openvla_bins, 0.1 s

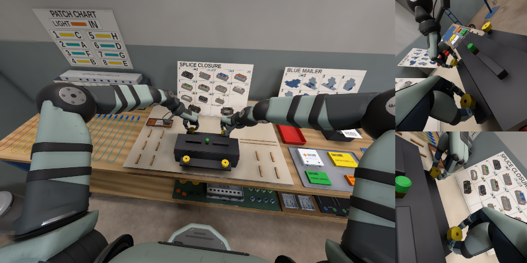R 131 2 640, 1 66 75, -39 -69 61, 13, tips 14 21 104, 12 56 105, 5 37 57, -8 34 50. L -30 -14 653, 0 65 76, -100 5 -4, 12, tips 12 -23 105, 14 -59 105, 5 -37 55, -9 -34 50. Base. Head 6 49. Camera 585, 0 -66 -75

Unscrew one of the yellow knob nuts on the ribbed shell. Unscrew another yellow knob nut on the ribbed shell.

127 128 128 128 102 99 1 128 128 128 128 128 128 128 128 128 128 128 128 128 128 128 127 104 100 0 128 128 128 128 128 128 128 128 127 128 128 128 128 128 128 128 128
